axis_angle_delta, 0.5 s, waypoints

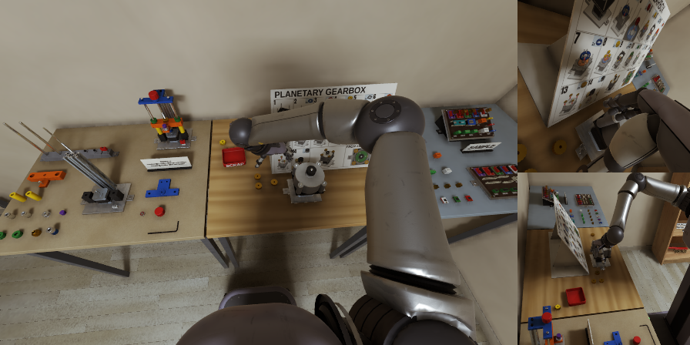R 521 -81 134, 0 0 -100, 35 -94 0, 81, tips 13 -17 100, 18 89 104, 3 87 105, -10 86 102. Base. Camera 122 -6 669, 55 -4 -83, -7 -100 0

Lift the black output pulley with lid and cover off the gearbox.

position: -3.4 -8.7 4.1; rotation: -0.02 -0.01 -1.00 14.5; gripper: 6.0; thumb: 0.0 1.6 0.4; index: 0.0 -1.9 0.1; middle: 0.0 -1.6 0.0; ring: 0.0 -1.6 0.0
